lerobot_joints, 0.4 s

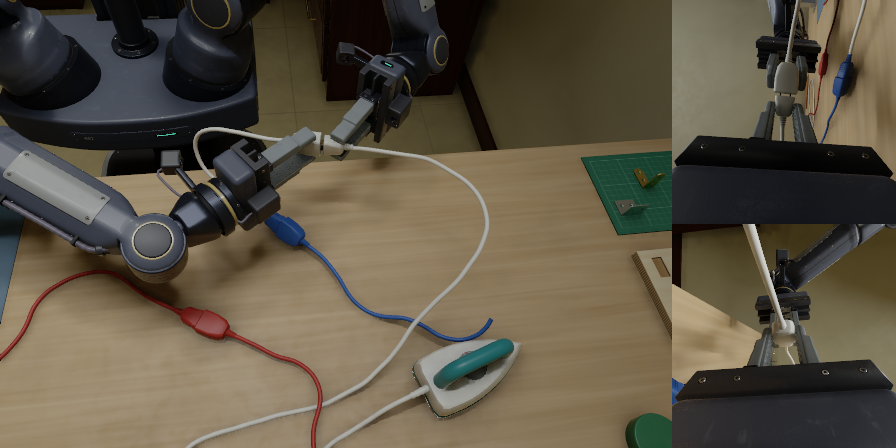R joints -16 79 38 56 39 69 -17, 408 298 905, -59 81 1, 1 -1 100, 29. L joints 62 16 6 118 76 84 -60, 404 346 906, 76 -65 1, 2 0 -100, 23. Torso joints 345. Camera 816 260 1400, -50 11 -86, 13 99 5
{"right_j1.pos": -15.8, "right_j2.pos": 78.9, "right_j3.pos": 38.1, "right_j4.pos": 56.1, "right_j5.pos": 38.6, "right_j6.pos": 69.0, "right_j7.pos": -17.0, "right_grip.pos": 27, "left_j1.pos": 62.2, "left_j2.pos": 16.5, "left_j3.pos": 5.8, "left_j4.pos": 117.8, "left_j5.pos": 76.2, "left_j6.pos": 84.3, "left_j7.pos": -60.3, "left_grip.pos": 21, "t1.pos": 345.1}

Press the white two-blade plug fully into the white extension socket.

{"right_j1.pos": -16.7, "right_j2.pos": 79.2, "right_j3.pos": 38.2, "right_j4.pos": 55.5, "right_j5.pos": 39.2, "right_j6.pos": 67.0, "right_j7.pos": -16.8, "right_grip.pos": 0, "left_j1.pos": 61.4, "left_j2.pos": 16.3, "left_j3.pos": 6.4, "left_j4.pos": 118.6, "left_j5.pos": 75.3, "left_j6.pos": 84.3, "left_j7.pos": -60.4, "left_grip.pos": 0, "t1.pos": 345.2}
